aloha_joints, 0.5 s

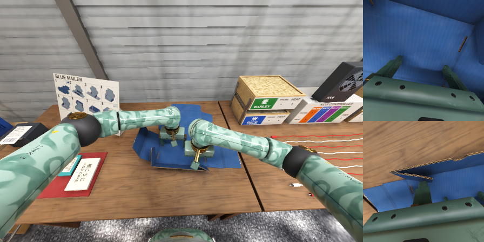R joints 60 24 -75 107 97 -121 121, 403 -69 51, 3 -1 -100, 6 100 -1, 0. L joints 80 11 -99 71 103 -87 84, 509 43 15, 0 0 -100, 8 100 0, 104. Torso joints 330. Base. Head 0 46. Camera 147 0 567, 70 0 -72, 0 -100 0
[1.397, 0.196, -1.734, 1.242, 1.795, -1.512, 1.467, 0.94, 1.046, 0.411, -1.306, 1.859, 1.689, -2.109, 2.104, 0.00, 0.330, 0.000, 0.000, 0.000, 0.001, 0.802]

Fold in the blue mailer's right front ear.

[1.380, 0.194, -1.736, 1.223, 1.781, -1.495, 1.446, 0.95, 1.142, 0.445, -1.169, 1.606, 1.770, -2.103, 1.796, 0.00, 0.328, 0.000, 0.000, 0.000, 0.001, 0.802]
